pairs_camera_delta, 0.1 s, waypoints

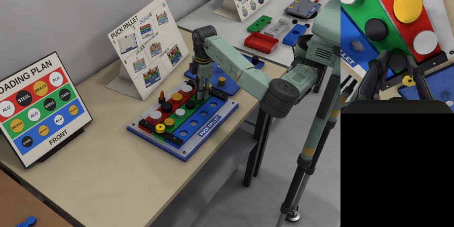R 119 -87 1491, -1 75 66, -34 -62 70, 37. Base. Camera 985, 1 -75 -66

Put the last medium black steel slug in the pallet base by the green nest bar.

position x=+0 y=+9 z=+7 rotation rx=-0.2 ry=-0.3 rz=-0.1 grip=-10 | base forward=+0 left=+0 turn_left=+0.0
